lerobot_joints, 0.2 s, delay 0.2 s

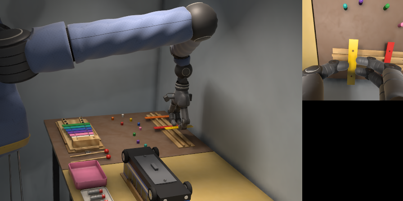R joints 106 36 -123 90 -66 12 83, 846 -287 68, 0 0 -100, 49 87 0, 15, tips 0 -21 159, 15 17 160, -15 17 160. Torso joints 650. Base. Camera -525 -1239 719, 74 60 -31, 65 -76 6
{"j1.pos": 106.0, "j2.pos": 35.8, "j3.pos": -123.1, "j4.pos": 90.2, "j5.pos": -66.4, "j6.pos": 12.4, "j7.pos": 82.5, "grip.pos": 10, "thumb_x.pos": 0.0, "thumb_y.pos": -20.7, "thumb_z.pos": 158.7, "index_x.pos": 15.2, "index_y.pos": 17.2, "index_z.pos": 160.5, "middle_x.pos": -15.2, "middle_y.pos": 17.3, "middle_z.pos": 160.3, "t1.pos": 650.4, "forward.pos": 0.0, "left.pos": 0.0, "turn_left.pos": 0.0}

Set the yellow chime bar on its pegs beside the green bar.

{"j1.pos": 106.5, "j2.pos": 32.3, "j3.pos": -120.6, "j4.pos": 96.3, "j5.pos": -68.0, "j6.pos": 11.3, "j7.pos": 91.7, "grip.pos": 0, "thumb_x.pos": 0.0, "thumb_y.pos": -12.7, "thumb_z.pos": 154.8, "index_x.pos": 15.2, "index_y.pos": 10.1, "index_z.pos": 157.6, "middle_x.pos": -15.2, "middle_y.pos": 11.2, "middle_z.pos": 157.3, "t1.pos": 649.1, "forward.pos": 0.0, "left.pos": 0.0, "turn_left.pos": 0.0}
